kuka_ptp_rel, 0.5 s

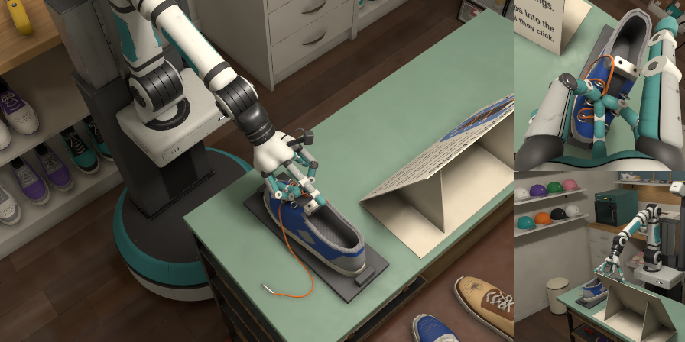R joints 0 -8 120 11 28 108, 602 22 106, 64 9 -76, -31 -88 -36, 6, tips 0 -11 132, 104 -34 137, 8 8 132, -6 9 132, -106 -34 135. Torso joints 454. Base. Camera 1087 -420 1114, -48 33 -81, 66 75 -8

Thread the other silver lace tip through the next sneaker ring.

PTP_REL {A1 0.02, A2 -0.39, A3 -0.02, A4 -0.11, A5 0.40, A6 0.12}
GRIP(13.8)
SET_index({index_x 3.8, index_y -1.5, index_z -2.9})
SET_ring({ring_x -1.7, ring_y 2.0, ring_z 0.2})
SET_little({little_x -2.2, little_y -1.0, little_z -3.2})
